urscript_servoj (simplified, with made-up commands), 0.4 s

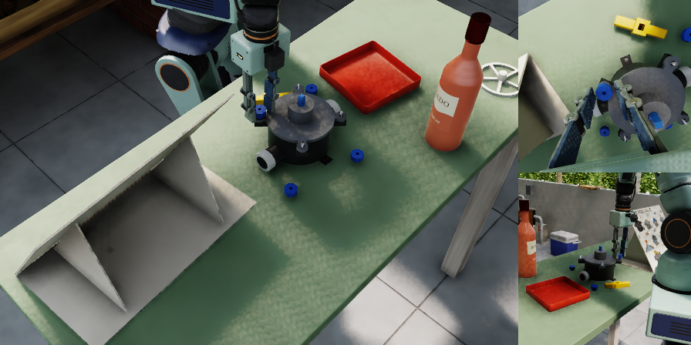R joints 32 26 -30 116 18 43 138, 261 -362 106, -1 -1 -100, 50 86 -1, 36. Torso joints 430. Camera 590 -1219 992, -23 60 -77, 93 36 0
servoj([0.5575, 0.4474, -0.5242, 2.0208, 0.3099, 0.7468, 2.4026])
rq_move(189)
set_torso([0.430])

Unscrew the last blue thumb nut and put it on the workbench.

servoj([0.5029, 0.4593, -0.5870, 2.0236, 0.3499, 0.7504, 2.6146])
rq_move(221)
